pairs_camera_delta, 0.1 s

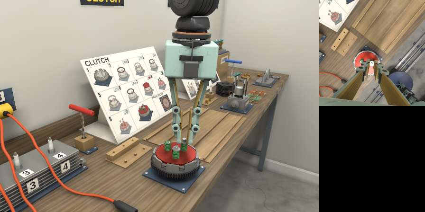R 68 74 678, -2 93 36, 100 4 -4, 16. Camera 1250, 2 -93 -36

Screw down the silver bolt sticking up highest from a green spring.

position x=+0 y=+0 z=-1 rotation rx=+0.1 ry=-0.1 rz=+0.0 grip=-16
